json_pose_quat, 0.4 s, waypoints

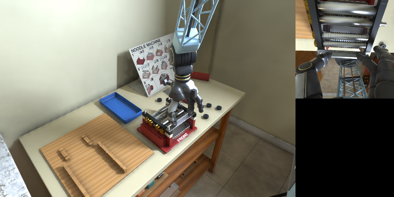R 555 -13 130, -9 2 -100, -19 -98 0, 75, tips 0 -52 176, 30 94 177, 0 46 178, -30 94 176. Base. Camera 274 586 697, 50 -64 -59, -80 -60 -3
{"arm": {"position": [0.555, -0.013, 0.130], "rotation": [0.004, -0.994, 0.096, 0.045], "gripper": 0.075, "thumb": [0.000, -0.052, 0.176], "index": [0.030, 0.094, 0.177], "middle": [0.000, 0.046, 0.178], "ring": [-0.030, 0.094, 0.176]}, "base": [0.000, 0.000, 0.000]}

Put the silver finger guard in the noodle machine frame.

{"arm": {"position": [0.555, -0.013, 0.132], "gripper": 0.084, "thumb": [0.000, -0.059, 0.177], "index": [0.030, 0.096, 0.176], "middle": [0.000, 0.052, 0.178], "ring": [-0.030, 0.096, 0.175]}}
